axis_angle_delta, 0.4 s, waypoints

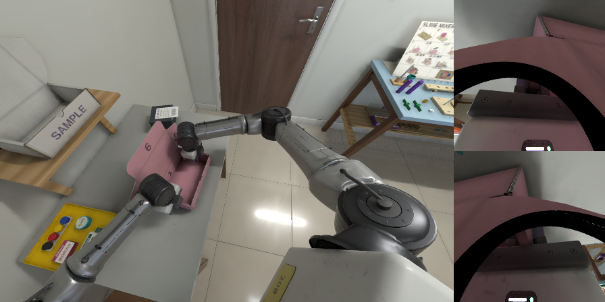R 546 -213 20, 0 0 -100, 45 -89 0, 13. L 448 -18 31, 0 0 -100, 45 -89 0, 9. Base. Camera 206 -52 640, 34 -39 -85, -75 -66 0

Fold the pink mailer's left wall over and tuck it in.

right position: -0.4 0.2 -0.7; rotation: 0.74 0.67 0.10 0.2; gripper: 1.2
left position: -0.2 0.1 -2.0; rotation: 0.75 -0.59 -0.30 0.1; gripper: 0.8
base: 0.0 0.0 0.0
